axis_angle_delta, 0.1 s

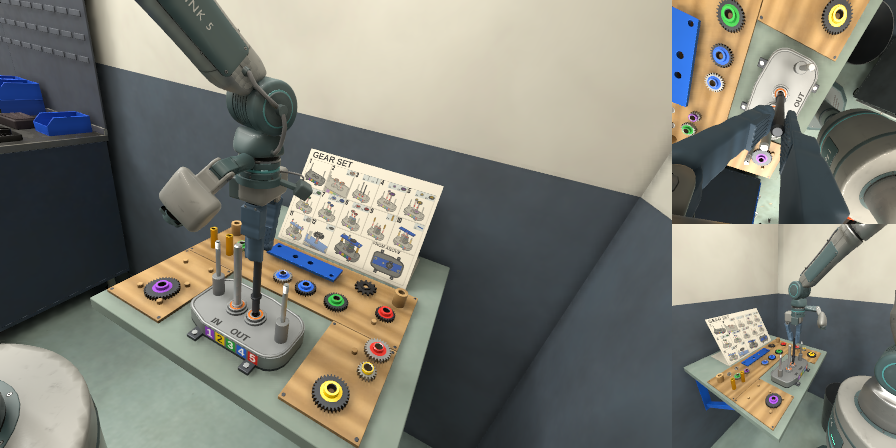R 350 -257 190, -1 -1 -100, -97 24 0, 14. Base. Camera -104 -390 503, 89 0 -45, 8 -98 16

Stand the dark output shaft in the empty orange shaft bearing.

position: 0.0 0.0 -1.1; gripper: 0.8
